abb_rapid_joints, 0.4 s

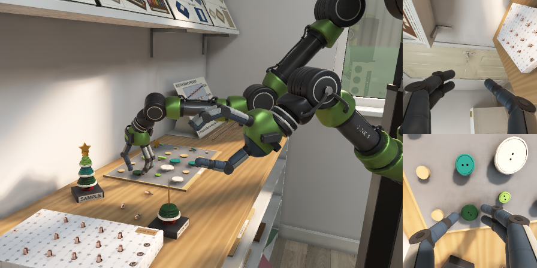R joints -6 32 60 -21 -57 -147, 720 -191 834, 0 0 -100, -93 37 0, 39, tips 0 -29 146, 12 27 147, -12 27 147. L joints 15 -16 144 0 -85 0, 507 337 1093, 96 26 -13, -13 -3 -99, 53, tips 0 35 145, 12 -35 146, -12 -35 146. Torso joints 641. Base. Camera 512 907 1265, -1 -96 -26, -100 0 4
T_ROB_R: MoveAbsJ [-5.6,32.1,59.7,-20.8,-56.8,-146.6], vmax, fine, tool0;
T_ROB_R: g_MoveTo 38.9;
T_ROB_R: Set_thumb [0.0,-28.5,145.6];
T_ROB_R: Set_index [11.5,27.4,146.5];
T_ROB_R: Set_middle [-11.5,27.5,146.8];
T_ROB_L: MoveAbsJ [15.4,-15.8,143.8,0.2,-85.3,-0.3], vmax, fine, tool0;
T_ROB_L: g_MoveTo 53.0;
T_ROB_L: Set_thumb [0.0,35.4,145.3];
T_ROB_L: Set_index [11.5,-34.7,146.4];
T_ROB_L: Set_middle [-11.5,-34.7,146.4];
Set_torso [640.9];
Set_base [0.0,0.0,0.0];

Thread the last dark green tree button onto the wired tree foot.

T_ROB_R: MoveAbsJ [-5.7,32.2,58.0,-21.2,-55.4,-145.8], vmax, fine, tool0;
T_ROB_R: Set_thumb [0.0,-29.0,145.6];
T_ROB_R: Set_index [11.5,27.5,146.5];
T_ROB_R: Set_middle [-11.5,27.6,146.9];
T_ROB_L: g_MoveTo 53.3;
T_ROB_L: Set_thumb [0.0,35.8,145.3];
T_ROB_L: Set_index [11.5,-34.3,146.2];
T_ROB_L: Set_middle [-11.5,-34.3,146.2];
Set_base [0.1,-0.1,0.0];
